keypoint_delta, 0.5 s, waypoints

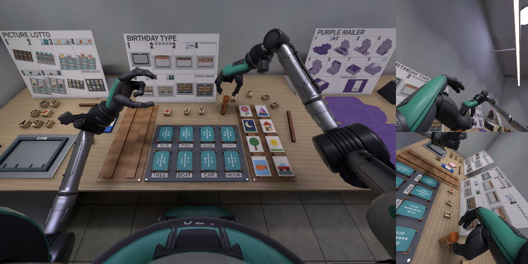R 124 359 457, 0 100 0, -94 0 35, 41, tips 15 20 124, 24 75 125, 6 76 125, -10 40 66, -21 39 59. L -144 250 327, 100 0 0, 0 64 -77, 66, tips 15 -6 124, 24 -87 126, 6 -87 126, -10 -40 66, -21 -39 59. Base. Head 0 48. Camera 493, 0 82 57, 100 0 0

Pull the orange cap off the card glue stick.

R502540502495501500503501496t500500500i500500500m500499501r500500500l500500501 L500500500500497504500503497t500500500i500500500m500500500r500500500l500500500 B500500500 E500500
